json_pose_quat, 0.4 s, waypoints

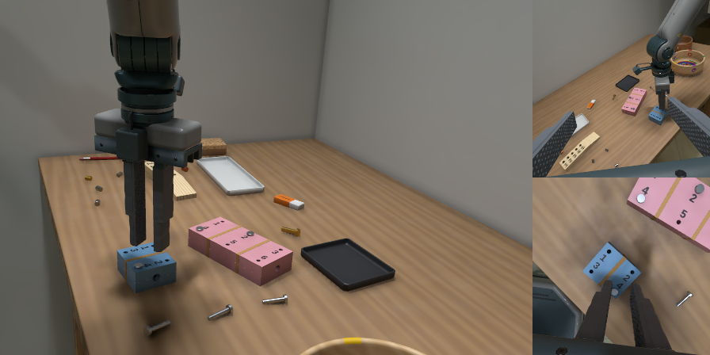R 531 -452 73, 1 0 -100, 0 -100 0, 26. L 601 -125 414, 20 -86 -47, -98 -19 -7, 128. Camera 11 -798 392, 89 32 -34, 36 -93 7
{"right": {"position": [0.531, -0.452, 0.073], "rotation": [0.002, 1.000, 0.000, 0.004], "gripper": 0.026}, "left": {"position": [0.601, -0.125, 0.414], "rotation": [0.304, 0.649, -0.560, 0.416], "gripper": 0.128}}

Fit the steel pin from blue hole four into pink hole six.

{"right": {"position": [0.517, -0.444, 0.054], "rotation": [0.000, 1.000, 0.000, 0.000]}, "left": {"position": [0.602, -0.125, 0.414]}}
